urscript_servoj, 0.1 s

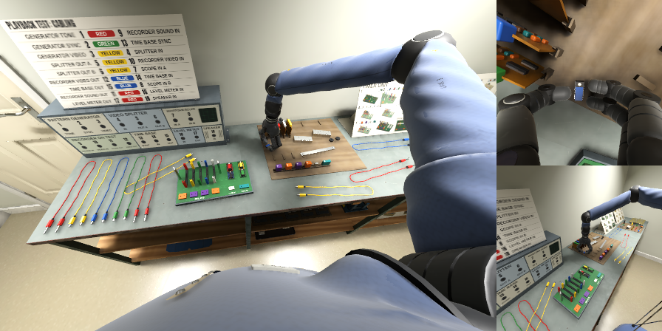R joints 96 34 -116 94 -67 3 -58, 804 -214 16, 0 0 -100, -89 -47 0, 25, tips 0 -24 159, 15 23 161, -15 23 160. Torso joints 703. Base. Head -7 52. Camera 133 -15 711, 61 -7 -79, -12 -99 0
servoj([1.6753, 0.5921, -2.0258, 1.6378, -1.1709, 0.0538, -1.0165])
rq_move(213)
set_thumb([0.000, -0.024, 0.159])
set_index([0.015, 0.023, 0.161])
set_middle([-0.015, 0.023, 0.160])
set_torso([0.703])
set_base([0.000, 0.000, 0.0000])
set_head([-0.1218, 0.9034])

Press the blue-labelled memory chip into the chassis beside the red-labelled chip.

servoj([1.6751, 0.5921, -2.0253, 1.6390, -1.1704, 0.0530, -1.0153])
rq_move(217)
set_thumb([0.000, -0.022, 0.159])
set_index([0.015, 0.020, 0.161])
set_middle([-0.015, 0.021, 0.160])
